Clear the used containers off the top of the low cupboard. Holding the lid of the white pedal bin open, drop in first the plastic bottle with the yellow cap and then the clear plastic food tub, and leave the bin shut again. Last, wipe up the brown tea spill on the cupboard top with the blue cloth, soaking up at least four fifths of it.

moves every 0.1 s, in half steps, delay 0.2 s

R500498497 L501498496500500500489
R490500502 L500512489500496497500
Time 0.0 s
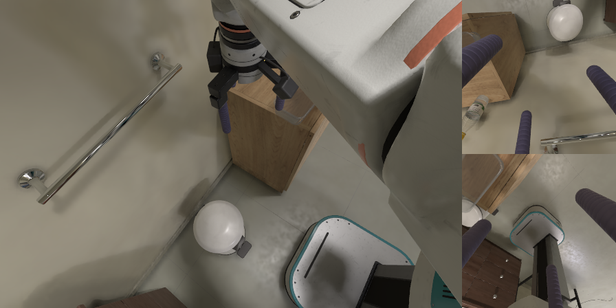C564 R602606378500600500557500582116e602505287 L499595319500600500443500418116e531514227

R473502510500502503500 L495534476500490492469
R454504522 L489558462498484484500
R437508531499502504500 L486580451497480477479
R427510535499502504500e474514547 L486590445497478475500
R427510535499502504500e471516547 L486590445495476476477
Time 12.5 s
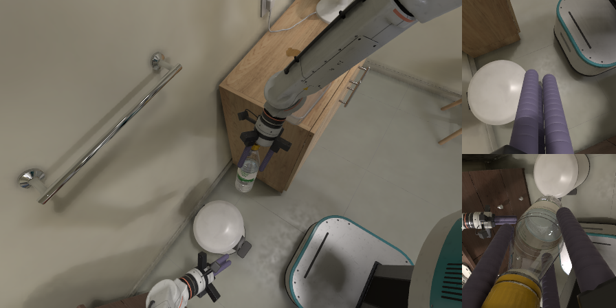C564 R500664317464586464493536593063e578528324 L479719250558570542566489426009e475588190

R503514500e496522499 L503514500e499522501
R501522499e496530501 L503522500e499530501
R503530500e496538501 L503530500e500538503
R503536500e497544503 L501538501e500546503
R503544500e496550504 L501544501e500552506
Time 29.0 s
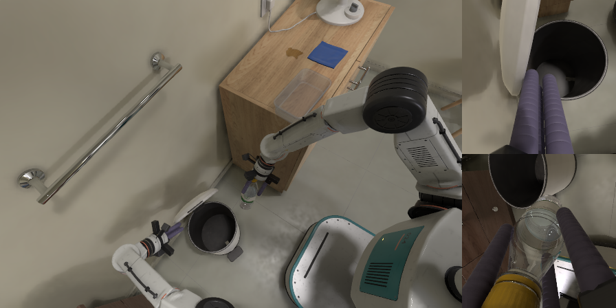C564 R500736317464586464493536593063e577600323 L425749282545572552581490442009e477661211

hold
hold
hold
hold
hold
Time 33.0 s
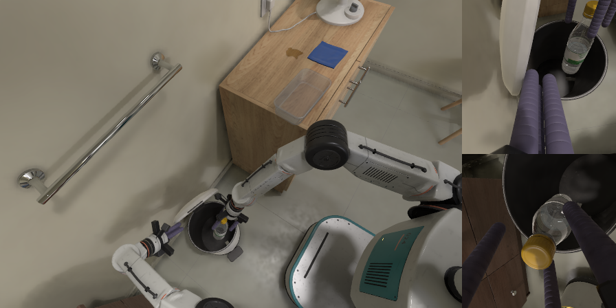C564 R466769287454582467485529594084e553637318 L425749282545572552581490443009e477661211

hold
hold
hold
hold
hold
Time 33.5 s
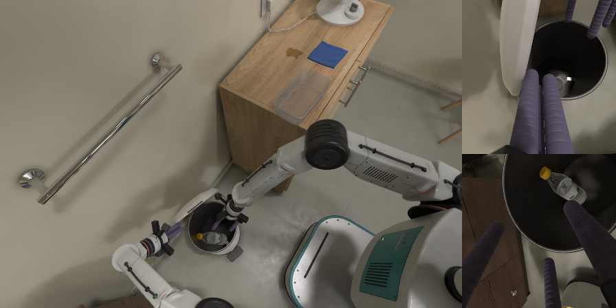C564 R466770287454582467485529594084e553637318 L425749282545572552581490442009e477661211

hold
hold
hold
hold
hold
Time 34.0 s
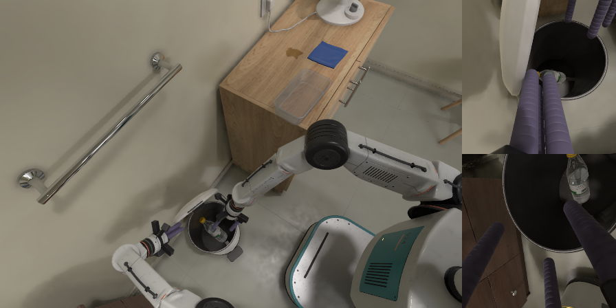C564 R466770287454582467485529594084e553637318 L425749282545572552581490442009e477661211

hold
hold
hold
hold
hold
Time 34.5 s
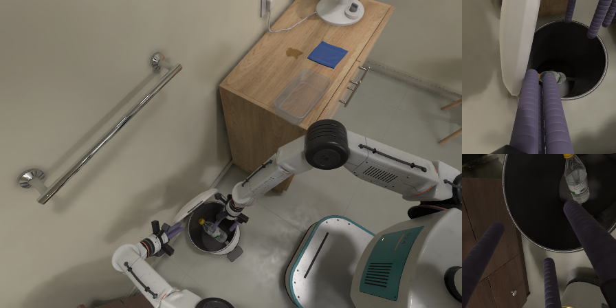C564 R466770287454582467485529594084e553637318 L425749282545572552581490442009e477661211

hold
hold
hold
hold
hold
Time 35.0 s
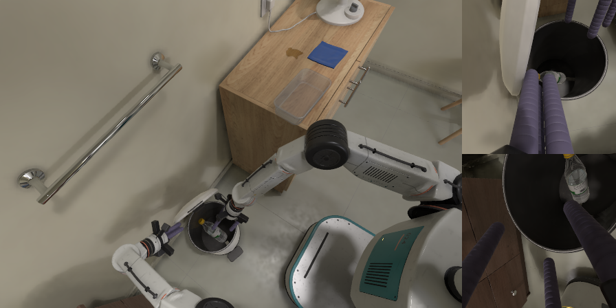C564 R466770287454582467485529594084e553637318 L425749282545572552581490442009e477661211

hold
hold
hold
hold
hold
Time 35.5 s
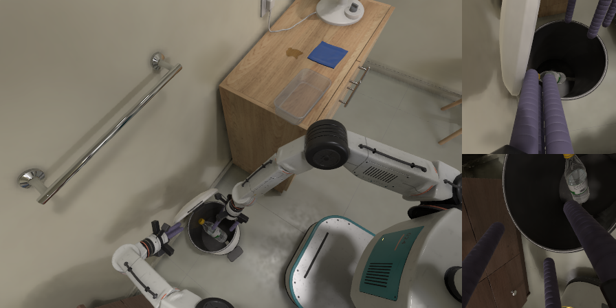C564 R466770287454582467485529594084e553637318 L425749282545572552581490442009e477661211

hold
hold
hold
hold
hold
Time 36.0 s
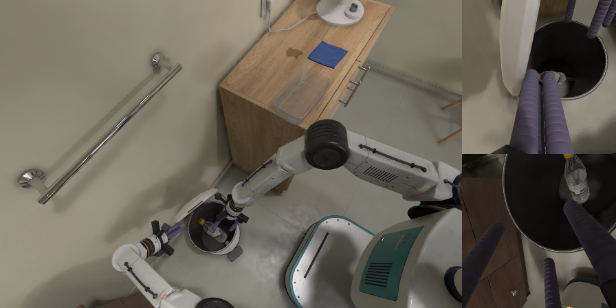C564 R466770287454582467485529594084e553637318 L425749282545572552581490442009e477661211

hold
hold
hold
hold
hold
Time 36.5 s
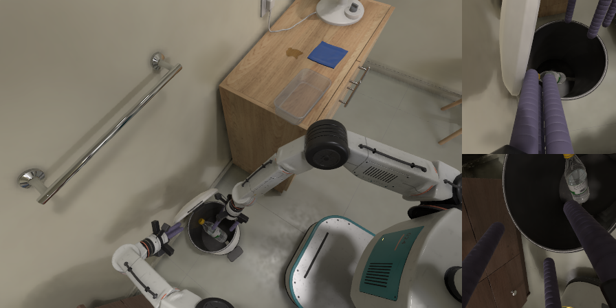C564 R466770287454582467485529594084e553637318 L425749282545572552581490442009e477661211

hold
hold
R501494501
R504474510
R509450520
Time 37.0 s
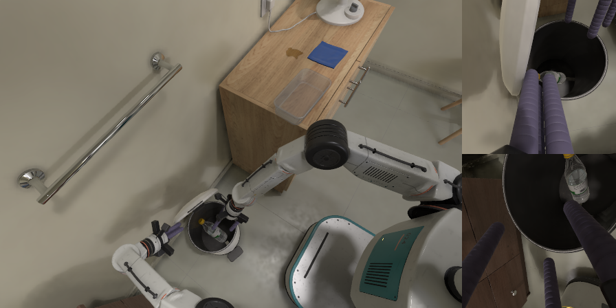C564 R466770287454582467485529594084e553637318 L425749282545572552581490442009e477661211

R513422529
R515406536e526422478
R516398541e531420471
R519398538
R523400539500498497500
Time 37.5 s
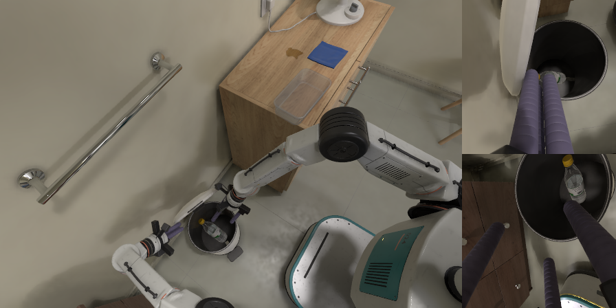C564 R468751294453582467485529595084e558623317 L425749282545572552581490442009e477661211

R528400540500494494500
R533404540503486489500
R540406542505478483500e529458475
R548408543507474479500e527466481
R552410544508472477500e522472483
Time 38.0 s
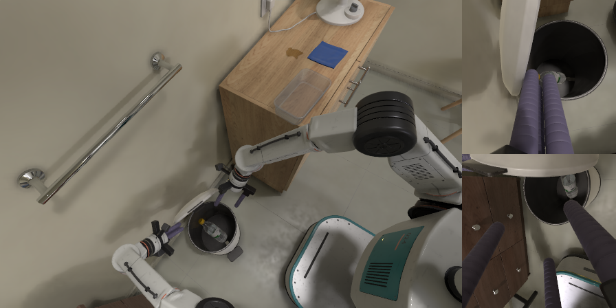C564 R475724305460585465480529594084e570603311 L425749282545572552581490442009e477661211

R555410541508472477500e520478491
R555408541507472479500e518484498
R555408544507472479500
R553410546508472477500
R553412548507472476500
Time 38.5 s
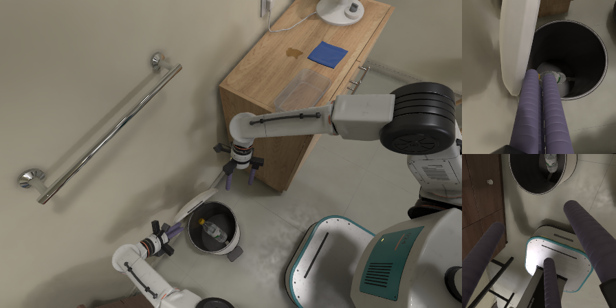C564 R489699316486593465462528588084e578593307 L425749282545572552581490442009e477661211

R555412553507472476500
R555416561508472477500e496508521
R554422568509472476500e491512521
R550430575518476478500e489510514
R545438583525480483500e492506500
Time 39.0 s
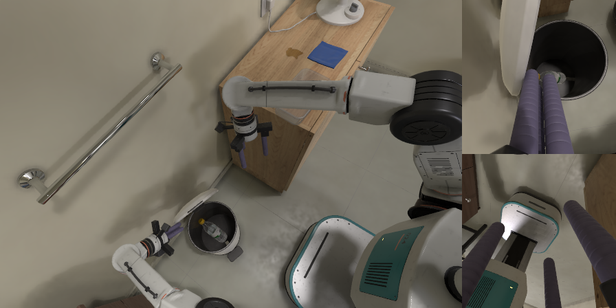C564 R503675331514595472446531578084e583591311 L425749282545572552581490443009e477661211

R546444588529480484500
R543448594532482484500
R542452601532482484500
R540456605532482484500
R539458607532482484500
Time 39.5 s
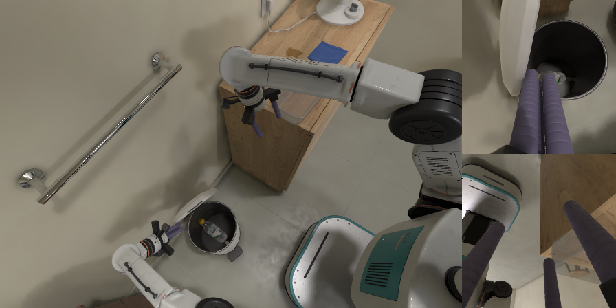C564 R515660355532595500436521574084e583591311 L425749282545572552581490442009e477661211

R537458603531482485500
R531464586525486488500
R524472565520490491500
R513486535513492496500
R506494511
